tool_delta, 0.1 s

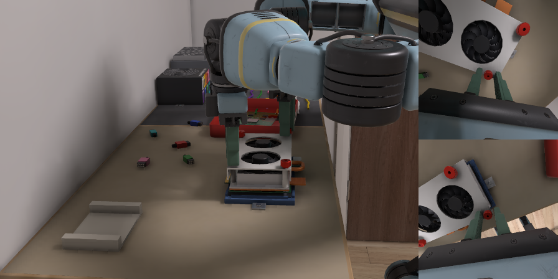R 148 329 1079, 0 100 0, 37 0 93, 26. L 29 330 923, 0 100 0, 2 0 -100, 26. Base. Camera 409, -1 31 95, 100 4 0

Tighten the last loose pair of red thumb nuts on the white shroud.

R500500499500500445500 L500500499500500445500 B500500500
